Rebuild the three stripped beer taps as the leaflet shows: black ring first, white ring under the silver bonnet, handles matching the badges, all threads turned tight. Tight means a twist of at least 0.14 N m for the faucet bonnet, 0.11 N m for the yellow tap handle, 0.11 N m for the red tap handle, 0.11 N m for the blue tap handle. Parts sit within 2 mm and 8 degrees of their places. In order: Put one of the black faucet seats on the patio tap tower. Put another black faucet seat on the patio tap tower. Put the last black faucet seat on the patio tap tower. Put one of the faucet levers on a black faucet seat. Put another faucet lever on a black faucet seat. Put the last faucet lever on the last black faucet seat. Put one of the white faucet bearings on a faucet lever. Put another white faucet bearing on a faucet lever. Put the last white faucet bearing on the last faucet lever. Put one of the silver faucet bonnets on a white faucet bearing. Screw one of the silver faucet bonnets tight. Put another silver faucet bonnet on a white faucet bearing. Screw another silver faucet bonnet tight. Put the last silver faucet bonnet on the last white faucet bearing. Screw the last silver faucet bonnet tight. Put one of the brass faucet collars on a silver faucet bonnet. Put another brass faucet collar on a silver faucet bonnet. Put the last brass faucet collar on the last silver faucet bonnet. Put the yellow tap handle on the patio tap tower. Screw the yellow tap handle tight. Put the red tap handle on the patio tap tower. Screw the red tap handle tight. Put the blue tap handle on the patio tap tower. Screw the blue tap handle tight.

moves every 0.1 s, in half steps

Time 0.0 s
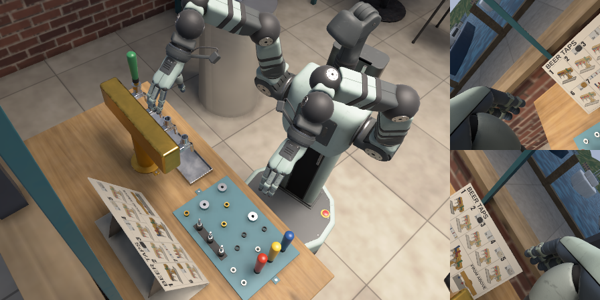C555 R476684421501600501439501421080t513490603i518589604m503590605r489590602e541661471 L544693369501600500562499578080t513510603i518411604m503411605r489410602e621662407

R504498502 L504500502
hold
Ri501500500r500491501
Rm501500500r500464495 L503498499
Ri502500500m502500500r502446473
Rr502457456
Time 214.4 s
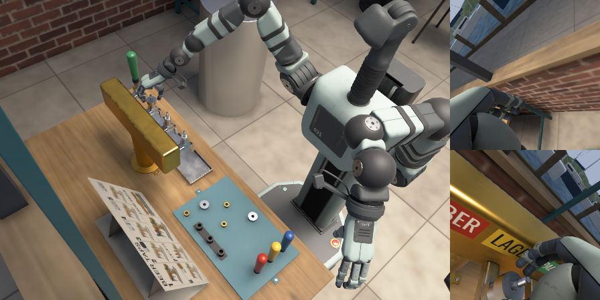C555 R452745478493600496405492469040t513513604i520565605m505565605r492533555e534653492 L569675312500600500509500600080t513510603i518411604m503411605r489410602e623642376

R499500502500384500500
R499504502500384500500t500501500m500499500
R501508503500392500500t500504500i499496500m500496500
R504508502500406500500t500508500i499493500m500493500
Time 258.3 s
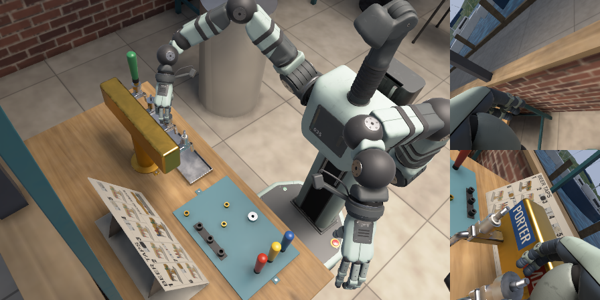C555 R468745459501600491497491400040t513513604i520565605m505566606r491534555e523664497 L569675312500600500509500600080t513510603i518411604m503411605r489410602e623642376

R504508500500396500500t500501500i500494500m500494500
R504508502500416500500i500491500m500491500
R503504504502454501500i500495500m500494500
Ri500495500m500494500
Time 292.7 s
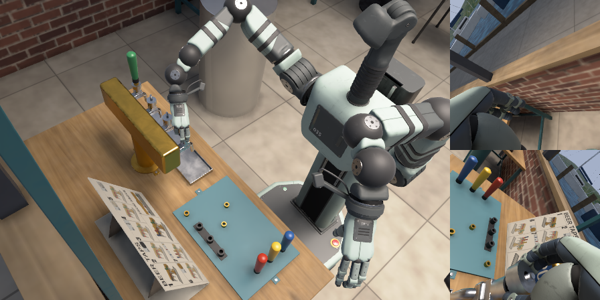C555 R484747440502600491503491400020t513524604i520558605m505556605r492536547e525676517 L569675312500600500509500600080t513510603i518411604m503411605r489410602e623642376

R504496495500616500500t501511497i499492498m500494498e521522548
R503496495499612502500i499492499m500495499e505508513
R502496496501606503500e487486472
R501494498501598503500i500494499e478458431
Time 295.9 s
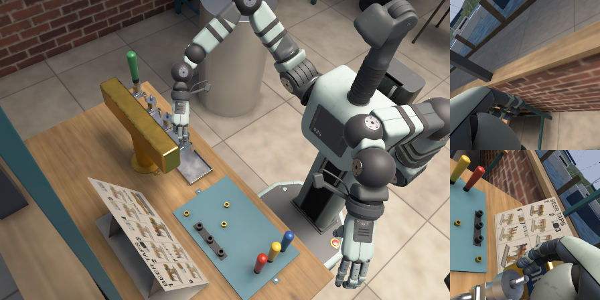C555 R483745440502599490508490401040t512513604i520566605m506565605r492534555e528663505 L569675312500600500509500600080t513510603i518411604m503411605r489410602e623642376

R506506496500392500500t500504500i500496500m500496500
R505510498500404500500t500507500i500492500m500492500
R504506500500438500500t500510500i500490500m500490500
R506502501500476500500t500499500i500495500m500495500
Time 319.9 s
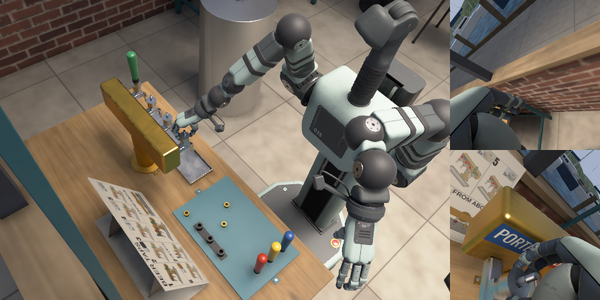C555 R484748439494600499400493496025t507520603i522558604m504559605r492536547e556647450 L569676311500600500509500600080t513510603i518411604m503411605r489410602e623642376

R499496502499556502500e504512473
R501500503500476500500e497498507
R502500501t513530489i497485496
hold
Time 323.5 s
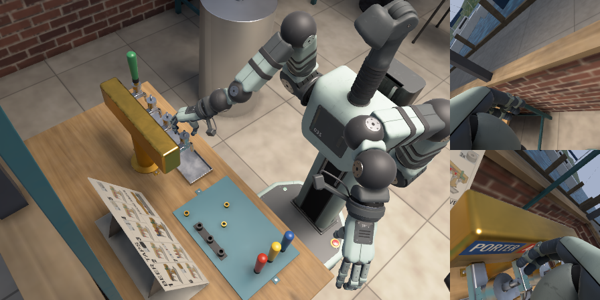C555 R484741440493600501403493523042t512512604i520566605m505567605r492534553e559645451 L569675311500600500509500600080t513510603i518411604m503411605r489410602e624642376

R501478503r500500503
R500490500
hold
hold
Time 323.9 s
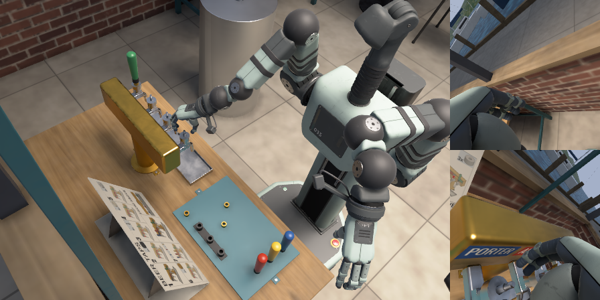C555 R484740439493600501403493523041t512513604i520566606m505566605r492534555e561645452 L569676311500600500509500600080t513510603i518411604m503411605r489410602e623642376

hold
R503498504
hold
R502492501t500503501i500496500m500496500
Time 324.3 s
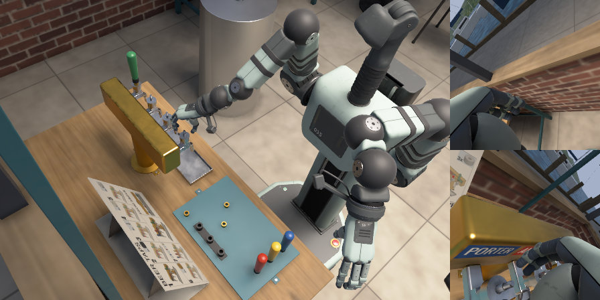C555 R484739440493600501403493523040t512513604i520566606m505566605r492534555e561644452 L569675311500600500509500600080t513510603i518411604m503411605r489410602e624642376

R503482499t500505501i500495500m500495500
R512476488500496500500t500505500
R530474470499492497500t501508499i500496499m500496499
R548486452499486493500t500501500i500499500m500499500e524492510
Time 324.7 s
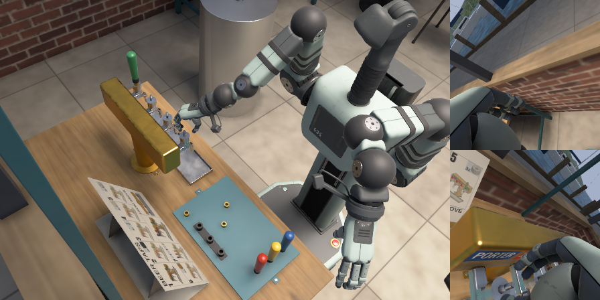C555 R488734435495600500402495519028t513520604i520560605m505560605r492534555e565643454 L569675311500600500509500600080t513510603i518411604m503411605r489410602e623642376

R557506437498482490500e505496512
R554526431498482490500t500498500e480504504
R543544430499482493500e469512481
R526562433500480496500e463524457
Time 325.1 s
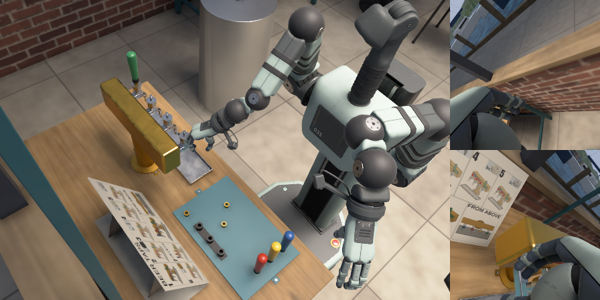C555 R499742419501600499400501505030t513518604i520561606m505561605r492534555e564644453 L569675311500600500509500600080t513510603i518411604m503411605r489410602e623642376

R510574438499482497500e440536453
R500580445498484499500e435546451
R492582452498486499500
R488584456500488500500
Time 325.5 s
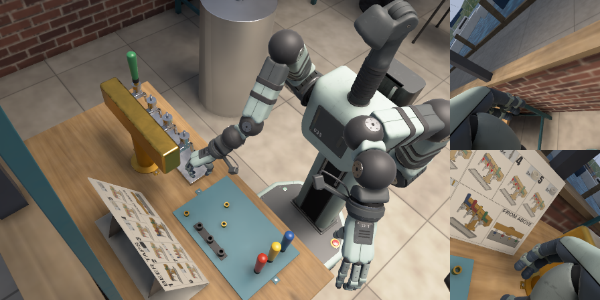C555 R498760407502600499400502493030t513518604i520561606m505561605r492534555e552653442 L569676311500600500509500600080t513510603i518411604m503411605r489410602e623642376

R483586461499490502500
R477586464499492502500e435574460
R470586470e433578469
R466588479498498499500e449582468
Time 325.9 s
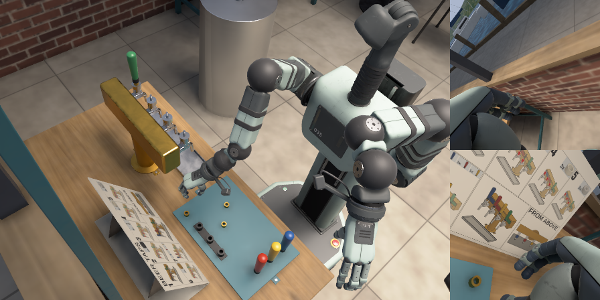C555 R492779400502600499401502489030t513518604i520561606m505561605r492534555e539669432 L569676311500600500509500600080t513510603i518411604m503411605r489410602e624642376

R468590484e463586466
R477586487e470584470
R488580492e476578477
R495566497
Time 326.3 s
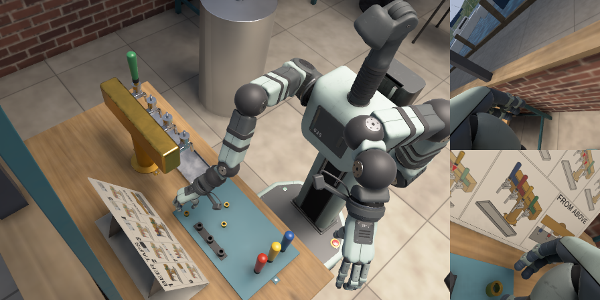C555 R487798398502600499401502489030t513518604i520561606m505561605r492534555e532686426 L569676311500600500509500600080t513510603i518411604m503411605r489410602e624642376

R497544501
R499522502
hold
hold
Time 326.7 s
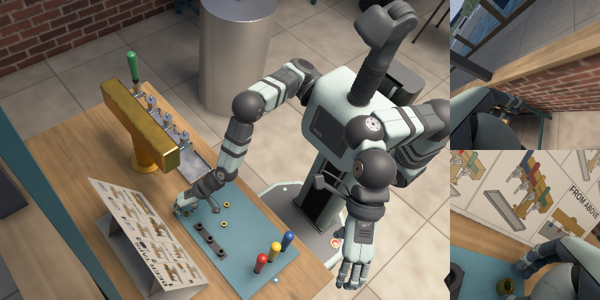C555 R487803398502600499401502489030t513518604i520561606m505561605r492534555e531692425 L569675311500600500509500600080t513510603i518411604m503411605r489410602e624642376

hold
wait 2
R498498504
hold
hold
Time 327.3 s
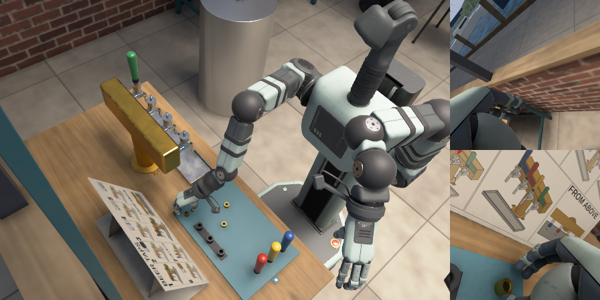C555 R486803398502600499401501489030t513518604i520561606m505561605r492534555e531692425 L569675311500600500509500600080t513510603i518411604m503411605r489410602e623642376

hold
R502508501
R502516501
R502520501
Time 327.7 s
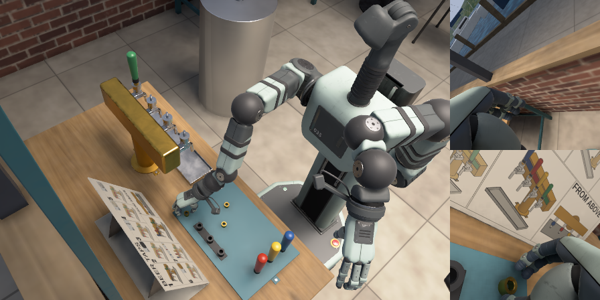C555 R486805398502600499401501489030t513518604i520561606m505561605r492534555e531694425 L569675311500600500509500600080t513510603i518411604m503411605r489410602e623642376

R502518501t500502500i500497500m500498500
Rt500505500i500494500m500495500
Ri500494500m500495500
Rt500504500i500494500m500495500
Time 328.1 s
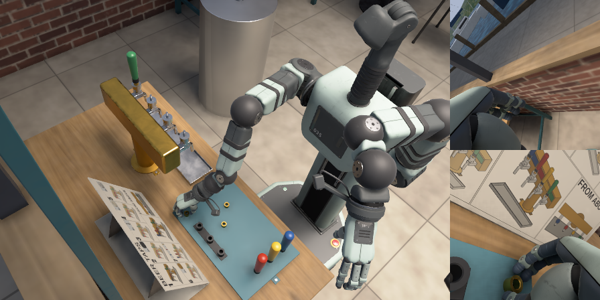C555 R486807398501600499401501489021t513522604i520555606m505556605r492534555e530696424 L569675311500600500509500600080t513510603i518411604m503411605r489410602e623642376

Rt500504500i500494500m500495500
Ri500494500m500495500
Rt500504500i500493500m500495500
R501500503t500499500i500498499m500495500
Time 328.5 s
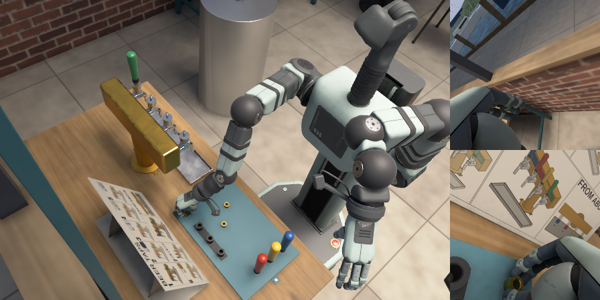C555 R486807398502600499401501489013t513524605i521549606m505551606r492534555e530696424 L569675311500600500509500600080t513510603i518411604m503411605r489410602e624642376

Rt500501500i499497499m500499500
Rt500506498i499496498m500498498r500500499
Rr500500498
Ri500497499m500499499r500500497
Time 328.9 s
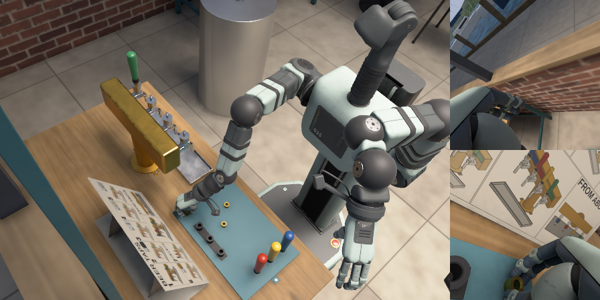C555 R486807398502600499401501489012t512524604i520548605m505550605r492534554e530696424 L569675311500600500509500600080t513510603i518411604m503411605r489410602e623642376

R502500501t501505499
Rr500501498
hold
hold
R501486503
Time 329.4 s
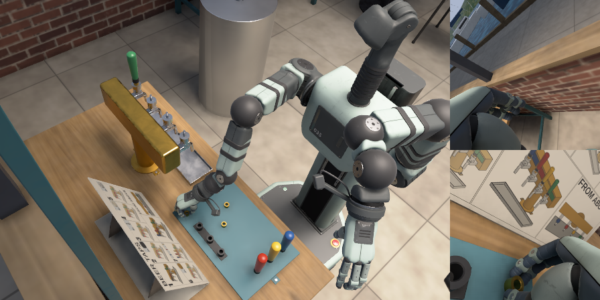C555 R486807398502600499401501489012t512525604i521548605m505550605r492535552e530696424 L569675311500600500509500600080t513510603i518411604m503411605r489410602e623642376

R503468504r500500499
R505442509t501506499
R511420519500498500500
R519408534500496500500
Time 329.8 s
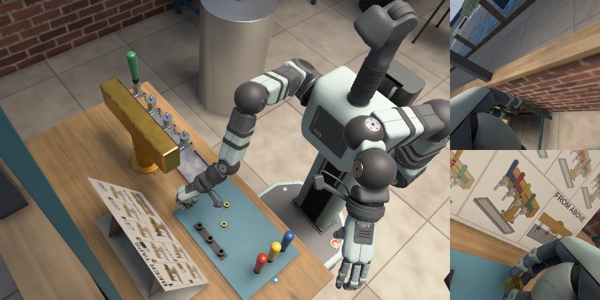C555 R488793400502600499401501488012t512525604i521548605m505550605r492535551e532685427 L569676311500600500509500600080t513510603i518411604m503411605r489410602e624642376

R526408546500494500500
R531408551500492500500i499496499m500498499r500500499
R530408552500492500500t502506498
R530410552500494500500
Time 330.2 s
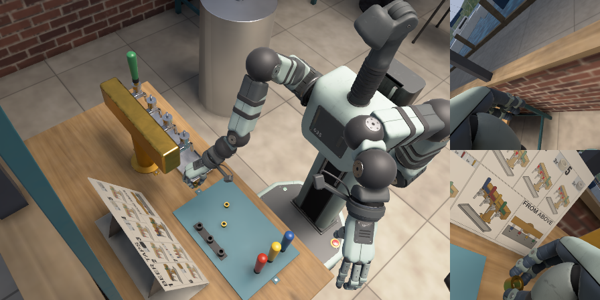C555 R495773411501600498402501482012t513525604i521549606m505550605r492535550e538664438 L569675311500600500509500600080t513510603i518411604m503411605r489410602e623642376

R532410553500494500500
R529410554501490498500
R522410555501488498500
R507410559502484501500
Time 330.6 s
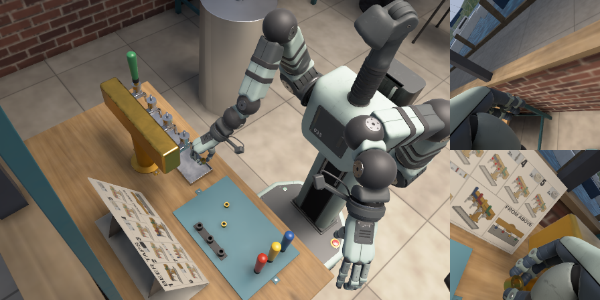C555 R500753422502600498404501474012t513525604i521549606m505550605r492535550e548648457 L569675311500600500509500600080t513510603i518411604m503411605r489410602e623642376

R496416558500480500500
R493442541500486500500
R492472525500492500500
R490484515
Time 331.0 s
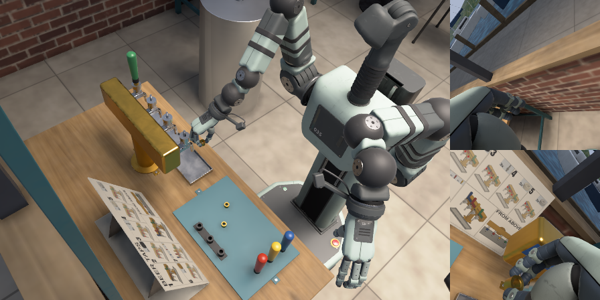C555 R499743430501600498406501465012t513525604i521549606m505550605r492535550e553642475 L569675312500600500509500600080t513510603i518411604m503411605r489410602e623642376

R489484513501496498500
R494486513503494499500e470510552
R496488513502494501500e422540602
R490482520e409564618
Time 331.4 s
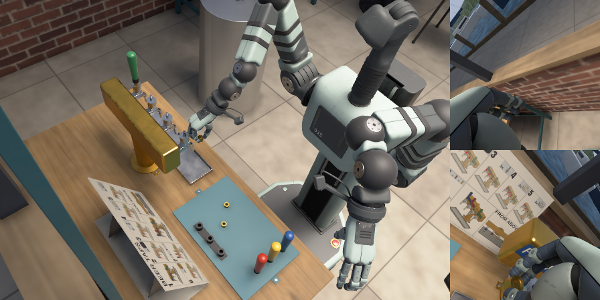C555 R497740432502600499408502461012t513525604i521549606m505550605r492535550e545646489 L569676311500600500509500600080t513510603i518411604m503411605r489410602e623642376

R487478523497498501500e448550584
R484480523e480530550
R466478537502502501500e469550565
R444478560502506501500e454582585
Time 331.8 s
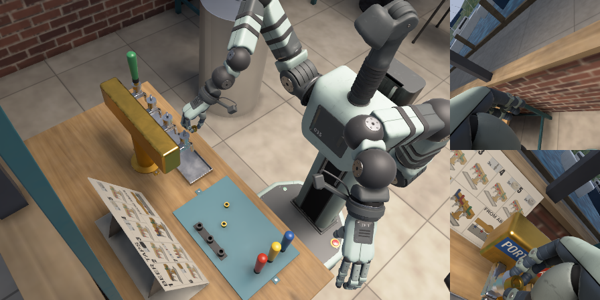C555 R490735440502600498408501461012t513525604i521549606m505550605r492535550e536657507 L569676311500600500509500600080t513510603i518411604m503411605r489410602e623642376

R428486576500512500500e458586577
R422494578500518500500e466578557
R421496575500518500500t500506499e470572539
R425494572502518501500e480558528
